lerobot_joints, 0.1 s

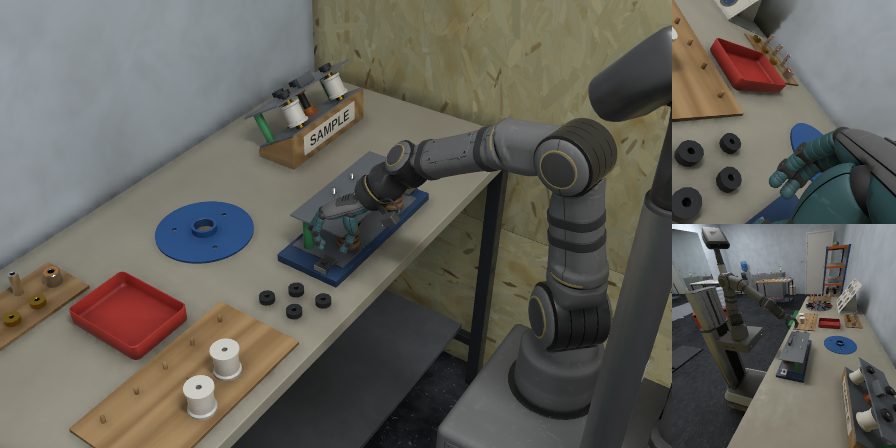R joints 45 2 37 120 50 30 -68, 487 23 104, 8 10 -99, 92 38 12, 27, tips 13 20 104, 19 59 105, 5 60 105. Torso joints 480. Base. Camera -183 925 1012, 47 -64 -61, -82 -58 -2
{"j1.pos": 45.4, "j2.pos": 1.8, "j3.pos": 37.1, "j4.pos": 120.3, "j5.pos": 50.1, "j6.pos": 30.1, "j7.pos": -68.5, "grip.pos": 34, "thumb_x.pos": 12.9, "thumb_y.pos": 20.2, "thumb_z.pos": 104.3, "index_x.pos": 19.4, "index_y.pos": 59.4, "index_z.pos": 105.1, "middle_x.pos": 5.4, "middle_y.pos": 60.3, "middle_z.pos": 105.1, "t1.pos": 479.6, "forward.pos": 0.0, "left.pos": 0.0, "turn_left.pos": 0.0}

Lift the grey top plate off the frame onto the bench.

{"j1.pos": 49.6, "j2.pos": -2.9, "j3.pos": 31.9, "j4.pos": 119.2, "j5.pos": 56.7, "j6.pos": 29.8, "j7.pos": -71.7, "grip.pos": 37, "thumb_x.pos": 12.9, "thumb_y.pos": 18.5, "thumb_z.pos": 105.0, "index_x.pos": 19.7, "index_y.pos": 61.0, "index_z.pos": 105.4, "middle_x.pos": 5.4, "middle_y.pos": 61.1, "middle_z.pos": 105.8, "t1.pos": 479.6, "forward.pos": -0.2, "left.pos": 0.1, "turn_left.pos": 0.0}
